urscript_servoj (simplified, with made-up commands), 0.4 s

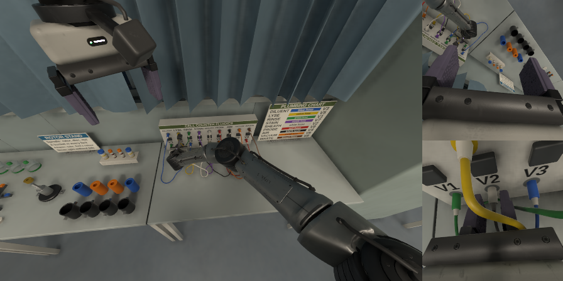R joints 76 14 -123 49 27 -58 -62, 759 -265 63, 73 -51 -46, -58 -82 0, 24. L joints 137 -1 -106 64 139 -98 62, 471 -76 597, 0 0 -100, 0 100 0, 94. Torso joints 377. Base. Camera 220 -51 725, 51 -44 -74, -65 -76 0
right: servoj([1.3236, 0.2468, -2.1453, 0.8501, 0.4702, -1.0163, -1.0866])
right: rq_move(191)
left: servoj([2.3891, -0.0253, -1.8496, 1.1097, 2.4227, -1.7110, 1.0783])
left: rq_move(0)
set_torso([0.377])
set_base([0.000, 0.000, 0.0000])

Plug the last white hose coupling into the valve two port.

right: servoj([1.3800, 0.2384, -2.1190, 0.9962, 0.4855, -1.1547, -1.0841])
set_base([0.000, 0.000, -0.0001])
